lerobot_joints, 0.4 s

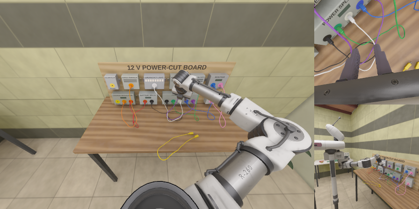R joints 64 101 -85 106 72 -81 72, 820 -135 1019, 47 -23 -85, -47 -88 -2, 27. Torso joints 638. Base. Camera 255 5 1439, 76 4 -65, 6 -100 0
{"j1.pos": 63.8, "j2.pos": 100.7, "j3.pos": -84.6, "j4.pos": 105.6, "j5.pos": 72.4, "j6.pos": -81.1, "j7.pos": 72.3, "grip.pos": 25, "t1.pos": 638.0, "forward.pos": 0.0, "left.pos": 0.0, "turn_left.pos": 0.0}

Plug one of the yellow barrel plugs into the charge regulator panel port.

{"j1.pos": 65.0, "j2.pos": 99.8, "j3.pos": -89.2, "j4.pos": 111.4, "j5.pos": 68.9, "j6.pos": -87.9, "j7.pos": 93.3, "grip.pos": 25, "t1.pos": 636.6, "forward.pos": 0.0, "left.pos": 0.0, "turn_left.pos": 0.0}
